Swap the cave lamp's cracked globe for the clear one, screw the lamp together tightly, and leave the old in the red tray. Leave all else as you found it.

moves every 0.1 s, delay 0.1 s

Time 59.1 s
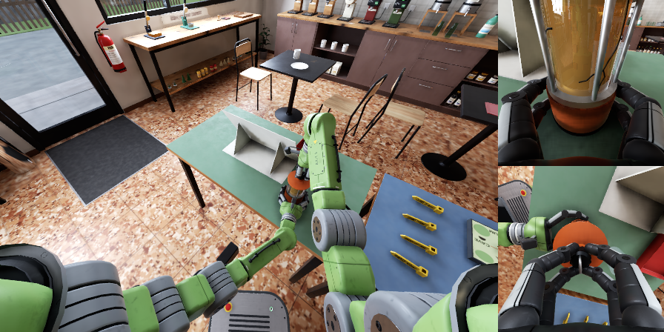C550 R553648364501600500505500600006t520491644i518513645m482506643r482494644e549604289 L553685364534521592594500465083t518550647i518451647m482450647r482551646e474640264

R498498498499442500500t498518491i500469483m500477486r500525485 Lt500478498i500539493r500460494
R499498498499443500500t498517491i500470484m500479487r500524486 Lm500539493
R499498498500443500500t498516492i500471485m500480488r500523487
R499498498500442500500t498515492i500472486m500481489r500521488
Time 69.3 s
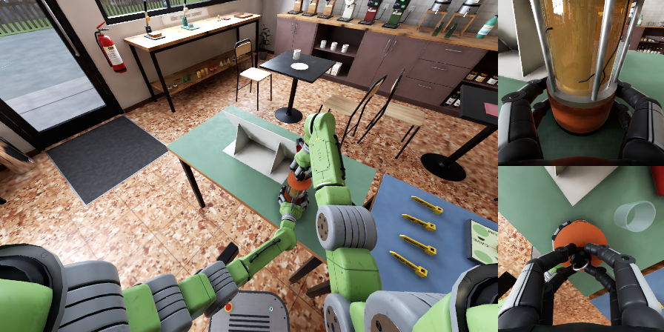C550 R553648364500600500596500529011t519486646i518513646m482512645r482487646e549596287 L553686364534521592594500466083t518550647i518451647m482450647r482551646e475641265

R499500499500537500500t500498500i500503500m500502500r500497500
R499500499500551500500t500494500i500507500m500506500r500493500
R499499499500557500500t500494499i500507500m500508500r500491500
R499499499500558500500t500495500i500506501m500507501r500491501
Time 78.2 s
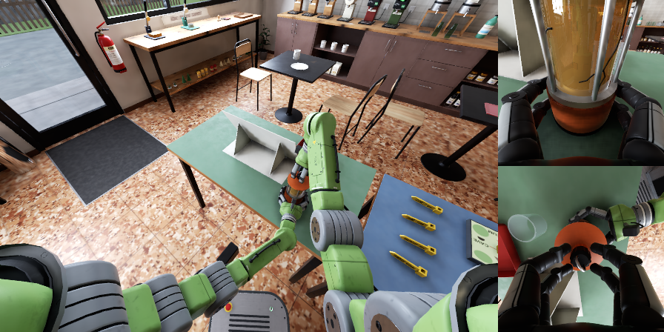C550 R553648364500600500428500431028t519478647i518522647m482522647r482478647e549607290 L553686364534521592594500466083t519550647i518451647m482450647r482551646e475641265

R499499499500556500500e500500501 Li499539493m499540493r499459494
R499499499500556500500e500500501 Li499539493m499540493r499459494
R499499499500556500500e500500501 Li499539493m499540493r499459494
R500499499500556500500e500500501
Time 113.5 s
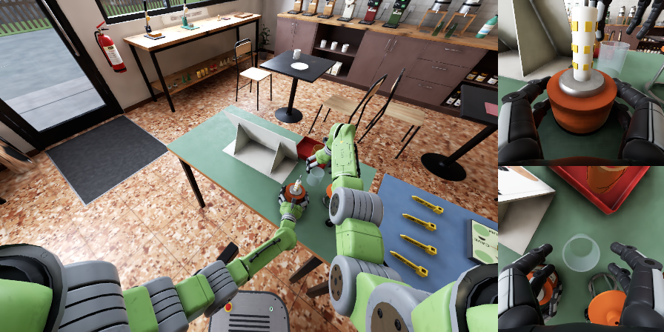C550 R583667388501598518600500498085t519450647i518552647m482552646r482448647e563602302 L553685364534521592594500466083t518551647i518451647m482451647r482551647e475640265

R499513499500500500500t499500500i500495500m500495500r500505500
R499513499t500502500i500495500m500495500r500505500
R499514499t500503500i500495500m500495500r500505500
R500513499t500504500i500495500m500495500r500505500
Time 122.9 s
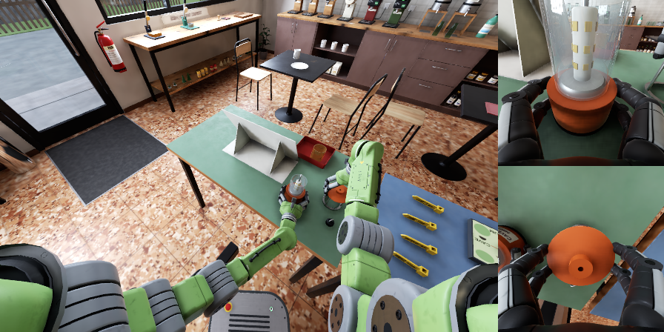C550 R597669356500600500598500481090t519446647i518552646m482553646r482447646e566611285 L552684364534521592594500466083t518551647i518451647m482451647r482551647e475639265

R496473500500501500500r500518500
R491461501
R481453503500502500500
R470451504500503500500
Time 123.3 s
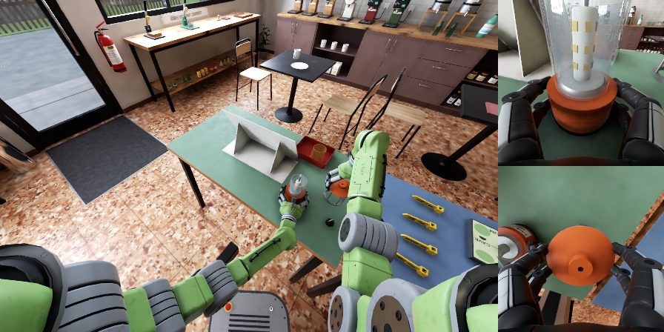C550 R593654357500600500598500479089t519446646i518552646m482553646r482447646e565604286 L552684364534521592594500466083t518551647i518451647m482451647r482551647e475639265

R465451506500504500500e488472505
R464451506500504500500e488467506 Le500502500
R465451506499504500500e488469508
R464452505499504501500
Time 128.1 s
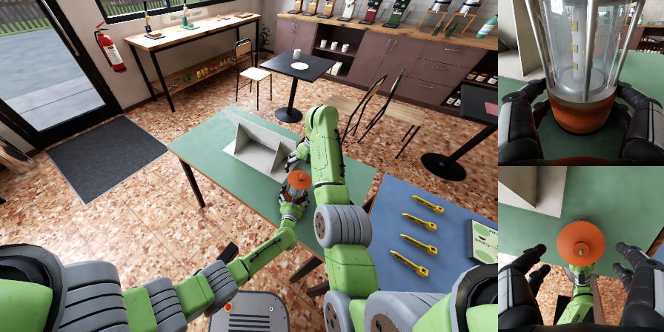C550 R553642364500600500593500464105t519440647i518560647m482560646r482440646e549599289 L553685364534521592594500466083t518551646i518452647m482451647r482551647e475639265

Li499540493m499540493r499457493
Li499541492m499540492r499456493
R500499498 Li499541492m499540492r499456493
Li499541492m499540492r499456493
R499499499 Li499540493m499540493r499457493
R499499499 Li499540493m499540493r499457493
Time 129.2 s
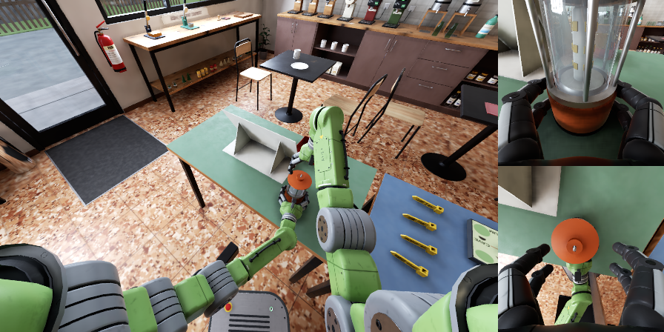C550 R556641361500600500592500461089t519448647i518553647m482553646r482447646e550599287 L553685364534521592594500466083t518551646i518452647m482451647r482551647e475639265

R518496480500506500500t500504500i500488500m500487500r500512500 Li499540493m499540493r499457493
R518501480499506500500t500503500i500488500m500488500r500512500e506506487 Lt501478498i499540493m499540493r499457493
R517506481499505500500t500505500i500488500m500488500r500512500e505511488 Li499540492m499540492r499457493
R516511483499504499500t500507500i500488500m500488500r500512500e504515489 Li499540492m499540492r499457493e499502500
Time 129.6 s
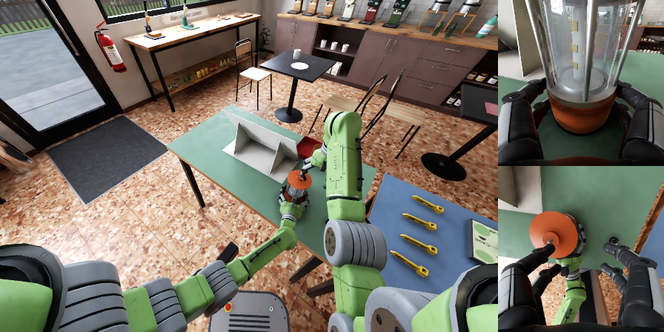C550 R565640351500600501588501452067t519455647i518538647m482537646r482463646e553601278 L553684364534521592594500466083t519551646i518451647m482451647r482551647e475639265

R516514483499505499500t500509500i500490500m500495500r500505500e504516489 Li499540492m499540492r499456493e500499500
R515515483500505500500t500512500i500495500m500495500r500505500 Li499540493m499540493r499457493
R514516483500504500500t500512500i500496500r500504500 Li499540493m499540493r499457493
R514517484500504500500t500502500i500495499m500493499r500507499 Li499540493m499540493r499457493
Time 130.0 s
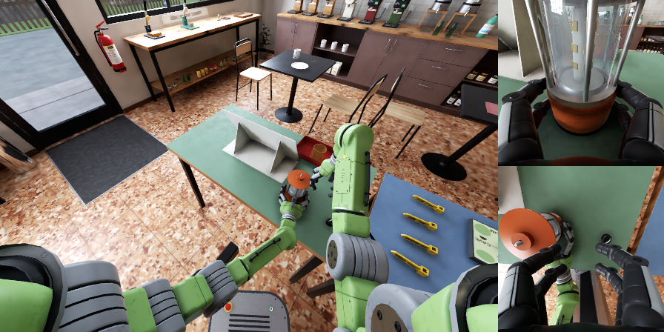C550 R572647344500600501584500446046t519468647i518530647m482530647r482470647e555608273 L553684364534521592594500466083t519551646i518451647m482451647r482551647e475639265

R513518485499504500500t500501500i500498500m500498500r500502500 Li499540492m499540492r499457493
R512520486499504500500t500502500i500499500m500499500r500501500 Li499540492m499540492r499457493
R511521488500504499500t500508499i500494499m500495499r500505499 Li499540492m499540492r499457493
R510522489500503499500t500502500i500501500m500501500r500499500 Li499540493m499540493r499457493
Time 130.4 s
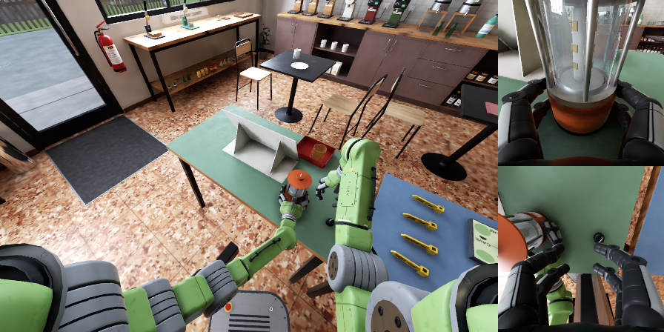C550 R578656339500600500581500441039t519471647i518526646m482526646r482473646e555614268 L553684364534521592594500466083t519551646i518452647m482451647r482551647e475639265

R509522488500503500500t500501500
R509522488500503500500
R510523488500503500500
R510523489500503500500
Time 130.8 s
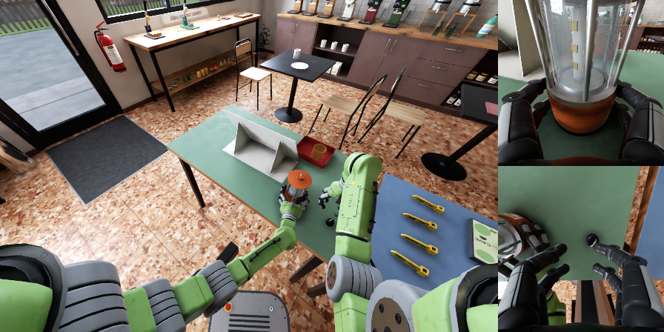C550 R583666334500600500578500438039t519472646i518528646m482527646r482472646e556620264 L553684364534521592594500466083t519551646i518451647m482451647r482551647e475639265

R509523489500503499500
R509522489501503499500
R507517491501502500500e499504492
R503508495500501500500e500499497
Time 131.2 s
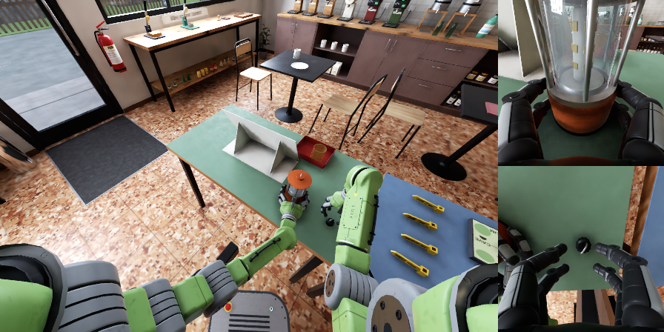C550 R587675330500600500576500435040t519472647i518528646m482527646r482472646e555624261 L553684364534521592594500466083t519551646i518451647m482451647r482551647e475639265

hold
hold
hold
R500506501t500505500i500496500m500496500r500504500
R500514502
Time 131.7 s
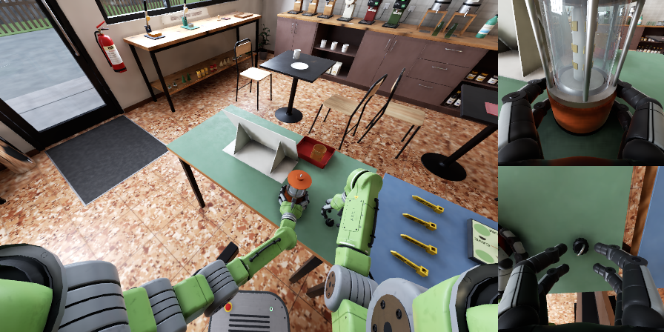C550 R587676330500600500575500434040t519472647i518528646m482527646r482472646e555624260 L553685364534521592594500466083t519551646i518451647m482451647r482551647e475639265

R500517501t500505500i500496500r500504500
R500516500t500505500i500496500m500496500r500504500
R500516499t500505500i500496500m500496500r500504500
R499516499t500505500i500496500m500496500r500504500
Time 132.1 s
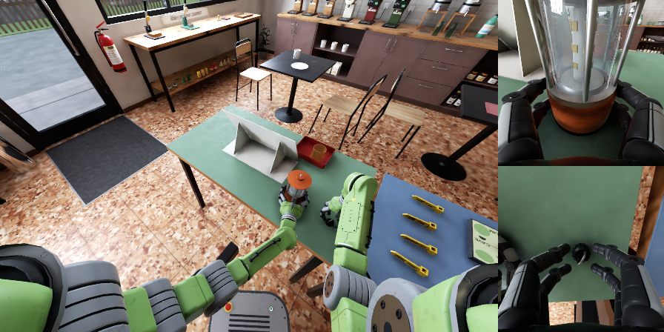C550 R587684330500600500575500434028t519479646i518523646m482523646r482477646e555627260 L553685364534521592594500466083t519551646i518451647m482451647r482551647e475639265

R499509499t500505500i500496500m500496500r500504500
R499502499t500505500i500496500m500496500r500504500
Rt500505500i500496500m500496500r500504500
Rt500505500i500496500m500496500r500504500
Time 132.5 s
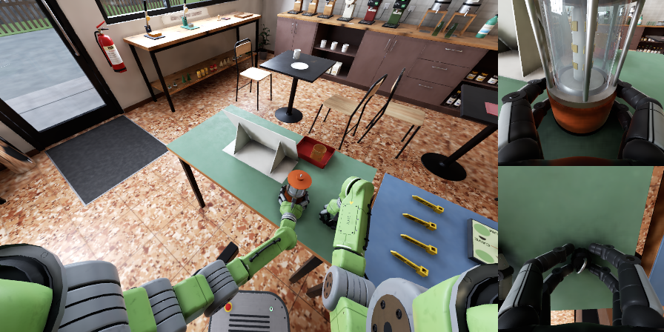C550 R587688330500600500575500434019t519484646i518519646m482519646r482481646e555628260 L553685364534521592594500466083t519551646i518451647m482451647r482551647e475639265

Rt500504500i500496500m500496500r500504500
Ri500496500m500496500r500504500
Rt499500500i500496500m500501500r500504500
Ri500495500r500499500
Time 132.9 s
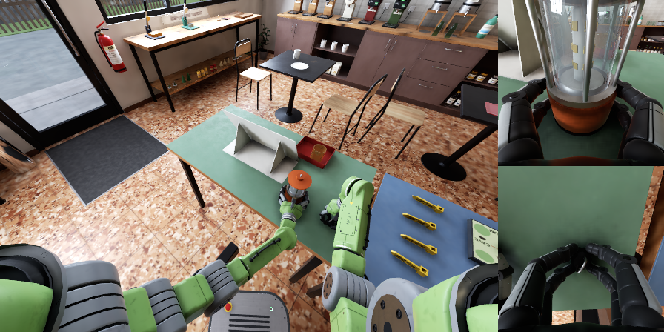C550 R587688330500600500575500434010t519489647i518515647m482516647r482485647e555628260 L553685364534521592594500466083t519551646i518451647m482451647r482551647e475639265

Rt500504498i500496498m500495498r500504498
R499498499t501508497i500492497m500489497r500509497
R499494499m500489497r500510497
R499487500t500506498i500493497m500492497r500509497
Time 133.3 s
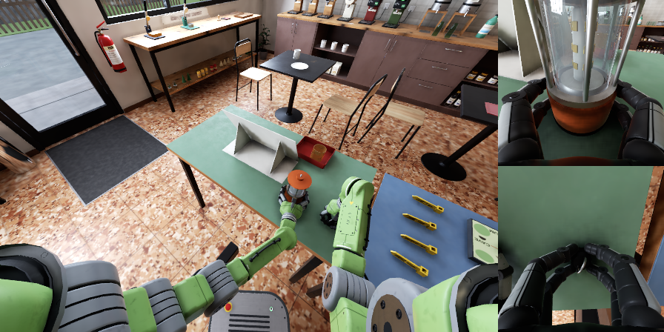C550 R587687330500600500575500434006t519491646i518513646m482514646r482486646e555628260 L553685364534521592594500466083t519551646i518451647m482451647r482551647e475639265

R497475502500499500500i500493497
R493463505500497500500m500493497
R485456513500492500500i500493497m500492497r500510496
R478454521500488500500t499505498i500491497m500491497r500511496
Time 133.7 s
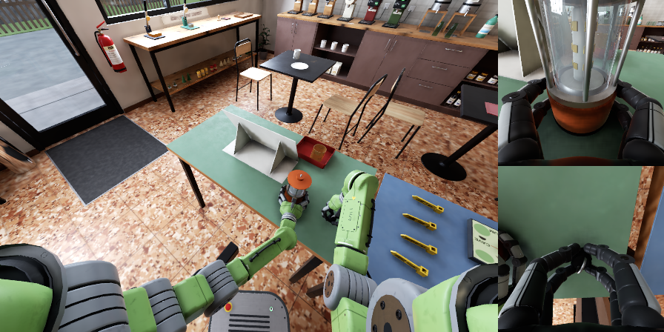C550 R585675332500600501578500437004t519492646i518512646m482513646r482486646e555623262 L553685364534521592594500466083t519551646i518451647m482451647r482551647e475639265

R475453525499487500500i500490496m500490497r500512495
R473454525499486500500t500506497i500489495m500490496
R472456527500485500500
R470459528500484500500t500504498i500492497m500492497r500511496
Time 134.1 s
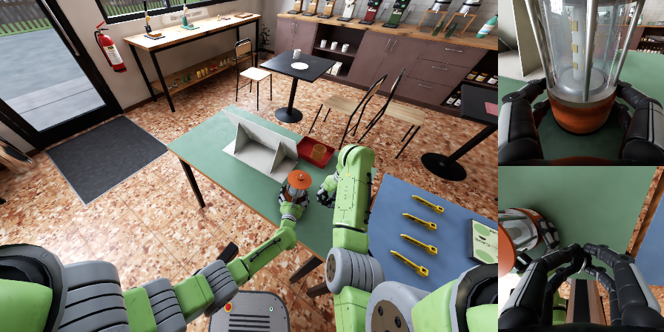C550 R575655343501600500589500455003t519493645i518512646m482512646r482487646e555611272 L553685364534521592594500466083t519551646i518451647m482451647r482551647e475639265

R468462530500483501500t499503499i500494498m500494498r500509497
R467467532500482501500t499503499
R464482535500480500500i500493497m500493497r500509496
R464497534501481500500t499505498i500492497m500491497r500510496e488485528
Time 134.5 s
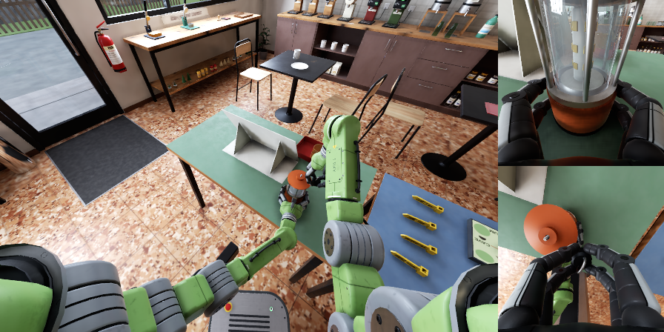C550 R563642355500600500597500476004t519492646i518512646m482513646r482487646e552601282 L553685364534521592594500466083t519551646i518451647m482451647r482551647e475639265

R477502521501488500500t499506497i500490496m500490496r500512495e492490516 Le500501500
Rm500489496
R499500499t499505498i500492497m500491497r500510496
R500499498501500501500t499503499i500494498m500493498r500508497
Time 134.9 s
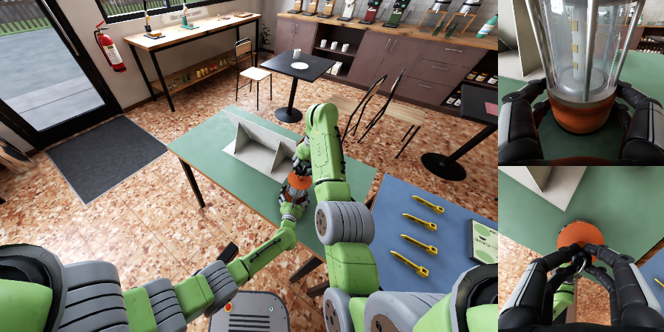C550 R553641365501600499600499495004t519492645i518512646m482513646r482487646e549596290 L553685364534521592594500466083t519551646i518452647m482451647r482551647e475639265

R500500499i500494497m500493497
hold
R499503499
R499506499
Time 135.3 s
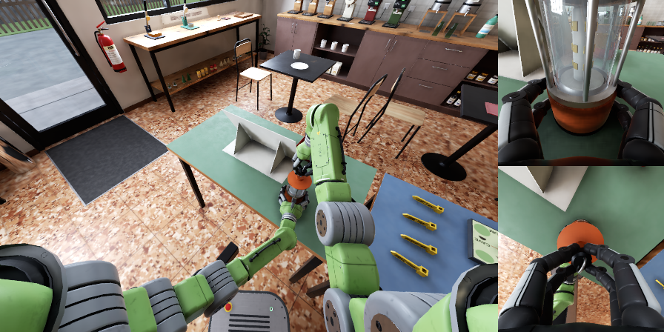C550 R553641365500600500600500495004t519492646i518512646m482513646r482487646e549597290 L553685364534521592594500466083t519551646i518452647m482451647r482551647e475639265

R499506499
R499504499
R499505499
R499504499
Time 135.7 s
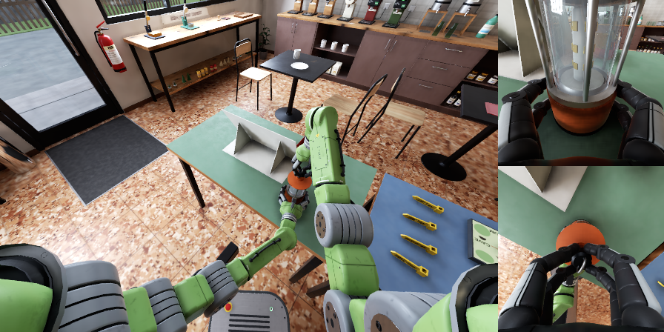C550 R553644365500600500600500495004t519492646i518512645m482513646r482487646e549598289 L553685364534521592594500466083t519551646i518452647m482451647r482551647e475639265

R500504499t499504498i500493497m500492497r500509496
hold
Ri500494498m500493498r500508497
hold
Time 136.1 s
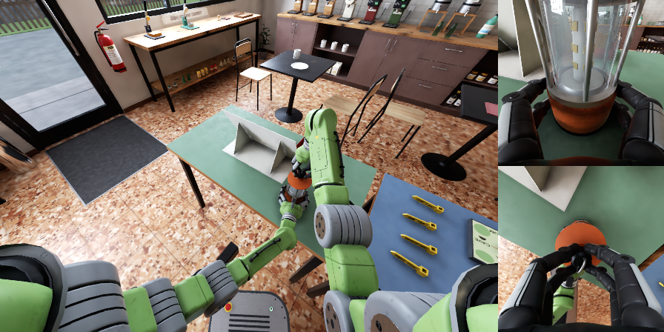C550 R553645365500600500600500495004t519492646i518512645m482513646r482487646e549599289 L553685364534521592594500466083t519551646i518452647m482451647r482551647e475639265

hold
hold
R499502499
R499505499500501500500
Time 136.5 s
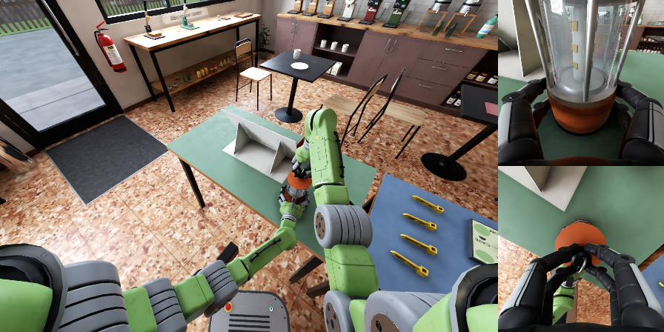C550 R553645365500600500600500495004t519492646i518512646m482513646r482487646e549599289 L553685364534521592594500466083t519551646i518452647m482451647r482551647e475639265

R499504499500506500500
R500502499500514500500i500493497m501491496r500510496
R500502499500530500500t500505498i500491497m500489496r500511496 Lt499477498
R500502499500546500500t500506497i500490496m500488495r500512495
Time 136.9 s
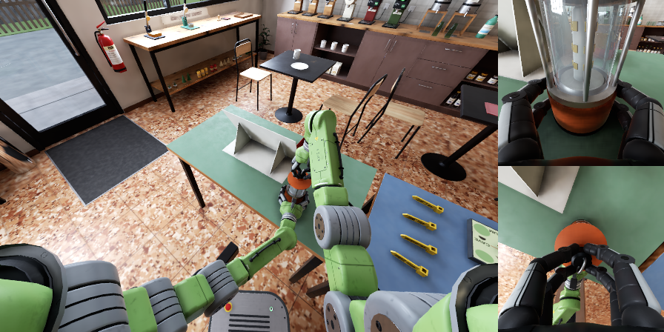C550 R553646365500600500598500479004t519492646i518512645m482513646r482487646e549600290 L553685364534521592594500466083t519551646i518452647m482451647r482551647e475639265

R499502499500554500500
R499502499500555500500
R499502499500555500500
R499502499500556500500e500505502
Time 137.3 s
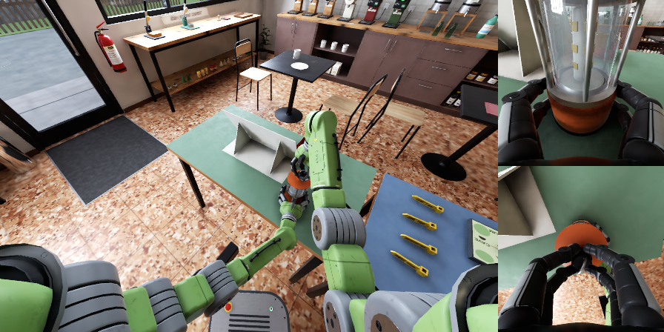C550 R553646365500600501554500416003t519492645i518511645m482513645r482487645e549605290 L553685364534521592594500466083t518551646i518452647m482451647r482551647e475639265

R499502499500556500500
R499502499500555500500e500502501
R499502499500555500500e500499501 Le499502499
R499502499500555500500
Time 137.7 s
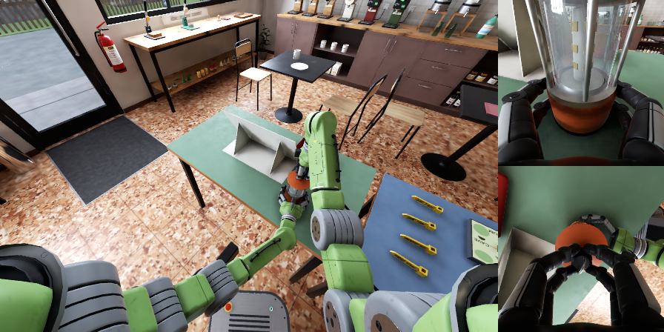C550 R553647365500600501474501403003t519492645i518511645m482513645r482488645e549607291 L553685364534521592594500466083t518551646i518452647m482451647r482551647e475639266

R498502500500555500500e500502502
R498502500500555501500e500499501
R498502500500555501500e500500501
R499502500500555500500e500502501
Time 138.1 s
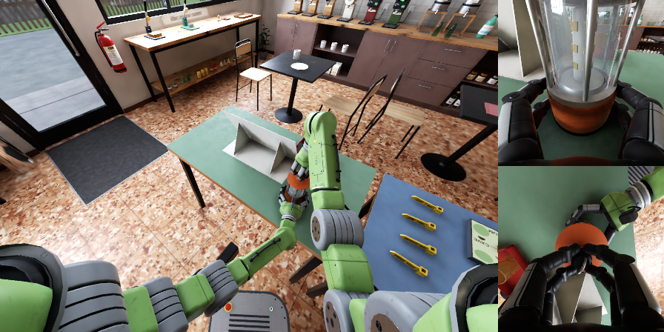C550 R553647365500600501407500463003t519492645i518511645m482513645r482487645e549607291 L553685365534521592594500466083t518551646i518451647m482451647r482551647e475639266

R498502500500556500500e500502501
R498502500500556500500e500501501
R499502500500555500500e500501501
R499502500500555500500e500502502
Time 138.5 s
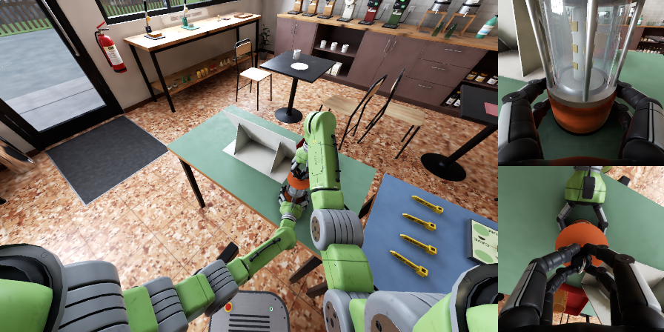C550 R553647365500600500406500534003t519492645i518511645m482513645r482487645e549607291 L553685365534521592594500466083t518551646i518452647m482451647r482551647e475639266

R499502500500556501500e500502501
R499502500500555501500e500501501
R500502500500555500500t499506498i501491496m501490496r501512495e500501501
R500502500500555500500i501492496m501490496r501512495e500501501
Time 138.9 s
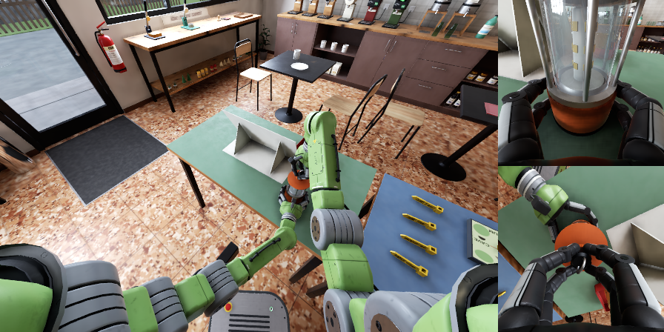C550 R553647365500600500461500592003t519492645i518511645m482512645r482487646e549607291 L553685365534521592594500465083t518551646i518452647m482451647r482551647e475639266

R500502500500555500500i501492497m501490496r501512495e500501501
R500502500500556500500
R500502499500556500500
R500502499500551500500
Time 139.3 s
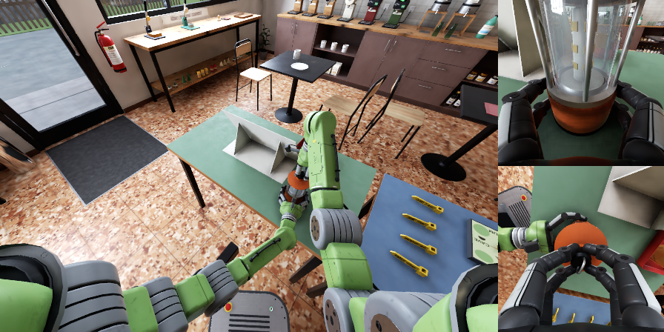C550 R553647365500600500542500591003t519491646i518511645m482512645r482487645e549608291 L553685365534521592594500465083t518551646i518452647m482451647r482551647e475639266

R500502500500532500500i501492497m501490496r501512495
R500502499500512500500i501492497m501490496r501512495
Rt499506498i501492497m501490496r501512495
Ri501492497m501490496r501512495
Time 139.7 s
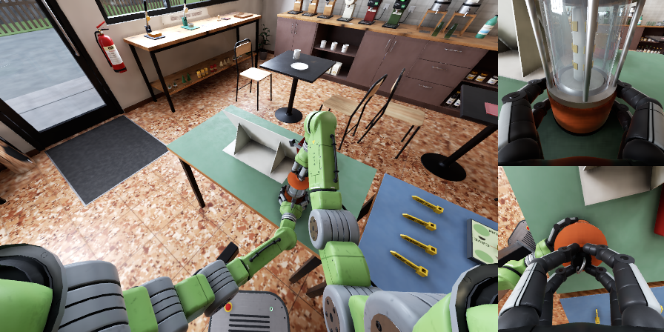C550 R553647365500600500573500568003t519492646i518511645m482512645r482487645e549611292 L553685364534521592594500466083t518551646i518452647m482451647r482551647e475639265

Rt499504499i501494498m501492498r501509497
R500502499500498500500t500501499i500498499m500497499r500503499
R500502499500495500500t500499500i500501500m500501500r500499500
R500502499500488500500t500499500i500501500r500499500
R500502499500478499500t500498500i500502500m500502500r500499500
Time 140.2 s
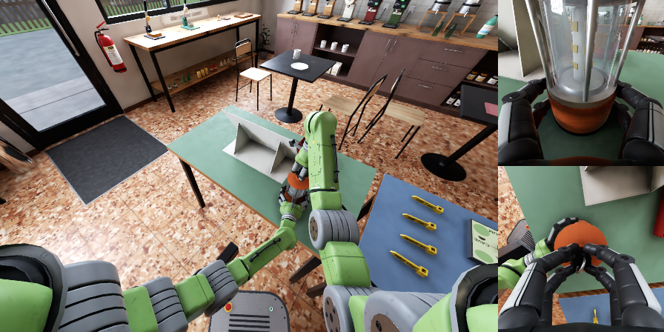C550 R553647365500600500571500571005t519491646i518512645m482512645r482485646e549611292 L553685364534521592594500466083t518551646i518452647m482451647r482551647e475639265

R499502499500462499500t500497500i500503500m500503500r500498500e500491498 Le500501500
R499502499499448500500t499491500i500507500m500508500r500495500
R500501499499443500500t499487501i500510501m500512501r500492500
R500499499500441500500t499487500i500508501m500513501r500492500
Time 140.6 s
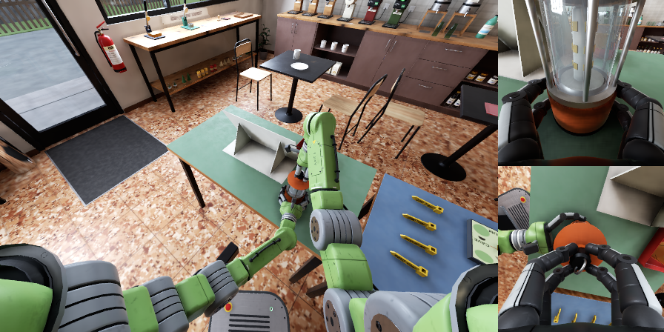C550 R553648365500600500525500597012t519487646i518515645m482515645r482482646e549608291 L553685364534521592594500466083t518551646i518452647m482451647r482551647e475640265

R499498499500441500500t499493500i500504501m500505501r500497500
R499499499500441500500t500499501m500499501r500501501
R499500498500442500500t500502501e500487498 Le500501500
R499499498500442500500
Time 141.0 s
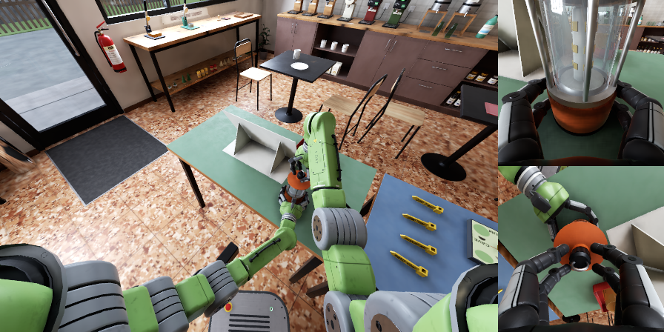C550 R553648365500600500440500580030t518476646i518522646m482525646r482476646e549603289 L553685364534521592594500466083t518551646i518452647m482451647r482551647e475640265

R499499499500442500500r500501500
R499499499500441500500t500501500m500499500
R499499499500441500500
R500499499500442500500e500498501
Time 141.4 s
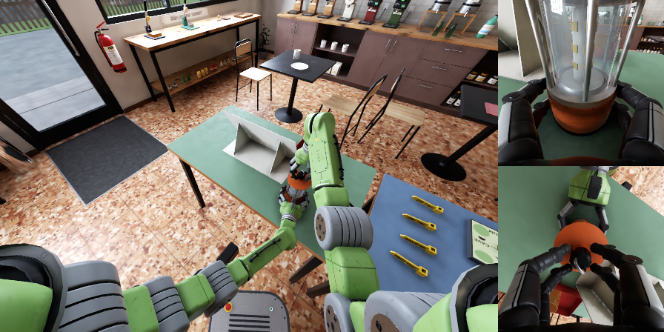C550 R553648364500600500400500493028t518478647i518522646m482522647r482478647e549597288 L553685364534521592594500466083t518551646i518452647m482451647r482551647e475640265

R499499499500441500500
R499499499500441499500e500500501
R499499499500441499500e500502502
R499500499500441500500e500501502
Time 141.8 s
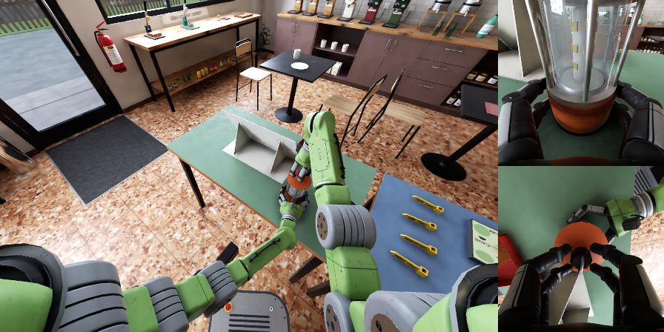C550 R553647364500600500434500425028t518478647i518522646m482522647r482478647e549597288 L553685364534521592594500466083t518551646i518452647m482451647r482551647e475640265

R499499499500441500500e500499501
R500499499500442500500e500501501
R500500499500441500500e500502501
R499499499500441500500e500500501
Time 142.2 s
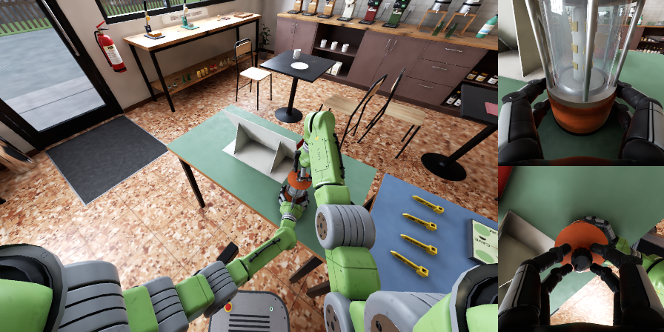C550 R553647365500600500528500404028t518478647i518522646m482522647r482478647e549597288 L553684364534521592594500466083t518551646i518452647m482451647r482551647e475640265

R499499499500441500500e500500501
R499499499500441500500e500499501
R500499499500442500500e500499501
R499499499500446500500e500501501
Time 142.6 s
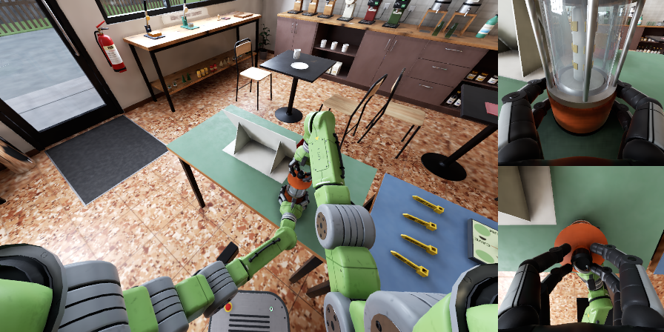C550 R553647365500600500587500452028t518478647i518522646m482522647r482478647e549597288 L553684364534521592594500466083t518551646i518452647m482451647r482551647e475640265

R499500498500466500500
R499500498500487500500
R500499499
hold
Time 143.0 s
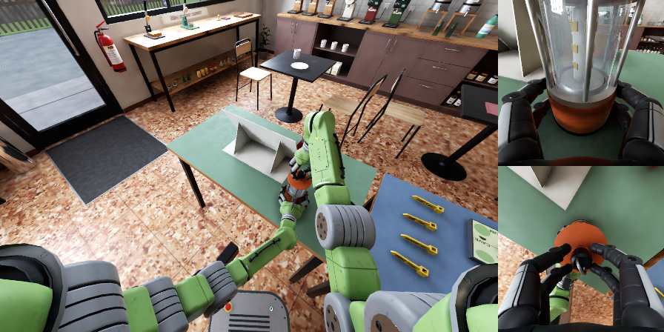C550 R553647364500600500600500503028t518478647i518522646m482522647r482478647e549597288 L553684364534521592594500466083t518551646i518452647m482451647r482551647e475640265

hold
hold
Rt500506500i500495500m500495500r500506500
hold
Rt500506500m500495500
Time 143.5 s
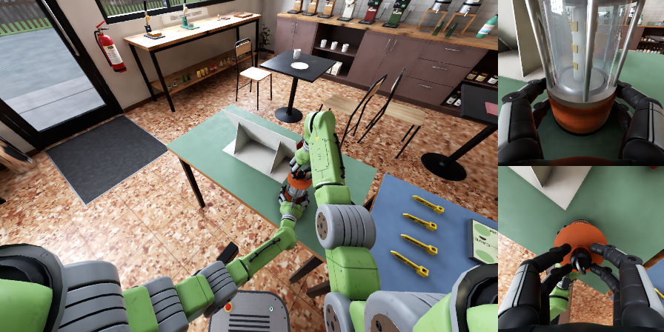C550 R553647364500600500600500502023t518481647i518520646m482520647r482480647e549597288 L553684364534521592594500466083t518551646i518452647m482451647r482551647e475640265

Rt500504500i500495500m500495500r500505500
Rt500503499i500497499m500496499r500504499
Rt500509496i500488495m500487495r500513495
R499499499500513500500t500502499i500499499m500498499r500502499 Lt501477498i499540492m499540492r499457493
